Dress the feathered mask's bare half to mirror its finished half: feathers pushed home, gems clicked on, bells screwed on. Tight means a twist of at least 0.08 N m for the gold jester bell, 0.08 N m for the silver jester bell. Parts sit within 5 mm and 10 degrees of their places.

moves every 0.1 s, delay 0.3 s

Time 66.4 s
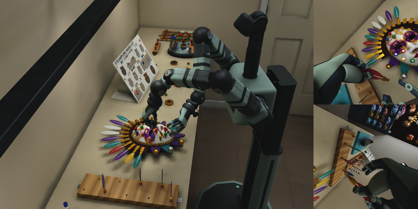C536 R511756553414550491511500401043t512511605i520567605m505567606r492534555e551671623 L493745550540592501592460502000t512464605i518453605m503455606r489459603e559671524

R490506500497497503500t500505500i500495500m500495500
R485508499497497503500t500505500e480515508
R483508499497497503500t500505500i500495500m500495500
R486507499498498503500t500504500i500495500m500495500
R490504499t500504500m500495500
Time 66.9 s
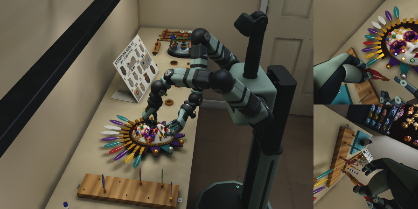C536 R508757553413547487514498401038t513514605i520565605m505564606r492534555e548673623 L493745550540592501592460502000t512464605i518453605m503455606r489459603e559671524

R496502499t500504500i500496500m500495500
Rt500504500i500496500m500495500
Rt500505500i500496500m501494500
Rt500505500i500496500m501494500
Rt500505500i500496500m500494500
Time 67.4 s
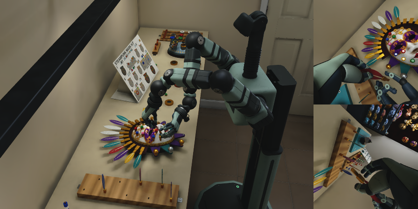C536 R502760552412544484516496401025t513520605i520558605m505557606r492534555e542678625 L493745550540592501592460502000t512464605i518453605m503455606r489459603e559671523

R501499501t500505500i500496500m500494500
Rt500505500i500495500m500494500
Rt500505500i500495500m500494500
Rt500500499i500495500m500499499
Rt500500499i500495500
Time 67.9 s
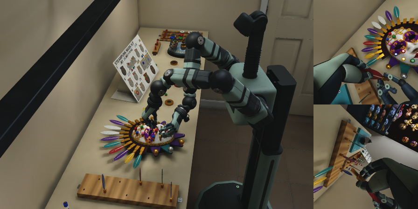C536 R502760552412545484516496401012t513526605i520552605m505549606r492534555e542678625 L493745550540592501592460502000t512464605i518453605m503455606r489459603e559671523

Ri500495500
Rt500506499i499499500m499496499
Rt501514496i499497498m499493497r500500498
Rt502520494i498495497m499490496
Rt502520493i498493496r500500497
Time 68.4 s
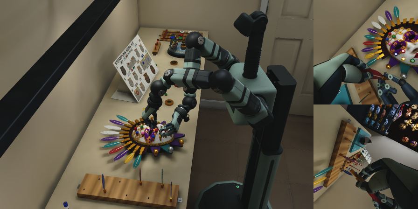C536 R502760552412545484516496401010t513525605i521546606m506548605r492534555e542678625 L493745550540592501592460502000t512464605i518453605m503454606r489459603e559671523

Rt502518494i498492497m500490495
Rr500500498
Rm499490495r500500498
Rt501516494r500500498
Lt500490496i499506497
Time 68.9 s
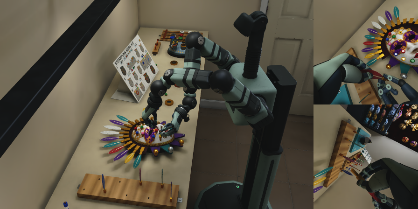C536 R502760552412545484516496401005t513529604i519547605m506547606r492534552e542678625 L493745550540592501592460502000t512464605i518453605m503454606r489459603e559671523

Rr500500498 Lt500496499i500502499m500502499
L501500500500501500500t500501500i500499500m500499500
Lr500499500
R501499502m500490495r500501498 L502500500501501500500i500499500m500499500r500498500
R500500510500501499500 L504501492501501502500t500501500i500499500m500499500
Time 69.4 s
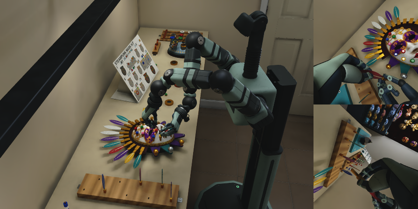C536 R502760552412545484516496401004t512529604i519546605m505546605r492534550e542678625 L493745550540592501592460502000t512465605i517453605m503454606r489459603e559671523

R497500519499502499500 L507503481500502504500t500503500i500497500m500497500r500496500
R492502529498504495500 L510507468500503506500t500508499i500493500m500494499r500494500
R487505536496508491500r500501499 L513509458500503508500t500510499i500491500m500492499r500490500
R482507539494511487500 L515511449501504510500t500512499i500489500m500490499r500487500e526509450
R479509540493514484500 L517512443501504511500t500509500i500493500m500493500e531514446
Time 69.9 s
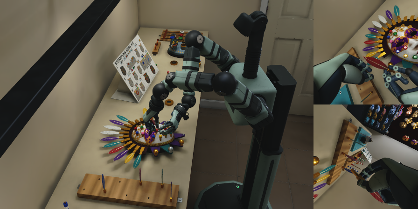C536 R501761557412546485514495401004t512529604i519546605m506546605r492535548e542677627 L495747545536593501593464499004t512467605i518450605m503451606r489456602e561671519

R478510540492515482500 L518513440501505511500i500497500r500493500e536519447
R477510540492516482500 L518512439500505511500i500501500e538523451
R477509541492516483500 L518512440500504511500i500502500
R477509541492515483500 L517512442500504511500
R477510542492515482500e498510530 L516514448500504509500
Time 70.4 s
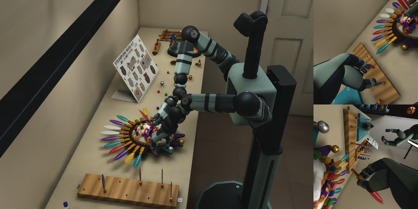C536 R490766578427568498488483402004t513529604i519546605m506546605r492536547e538678644 L503754516518598500598482491027t512480604i518439605m503441605r489442602e578676493

R476510542492515482500e498511528 L513514458500504507500
R476510542493516483500e499511524 L509519473500502505500
R476510542493515483500 L505524487500501503500
R476510542492515483500 L502525496
R476510542492515483500 L501524500
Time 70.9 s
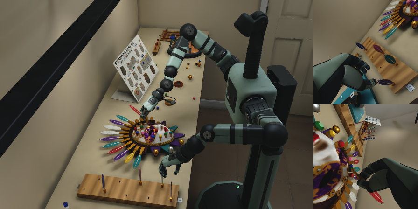C536 R477772599453588505454480413004t513529604i519546605m506546605r492536547e537682660 L511762489501600500599499484027t512481604i518441605m503441605r489441602e599694473

R477510542492515483500 L501523501
R478511540493515483500 L501521501
R481515534494513486500 L502518501
R486521526495510489500 L501516500
R492527517497506493500 L501510500
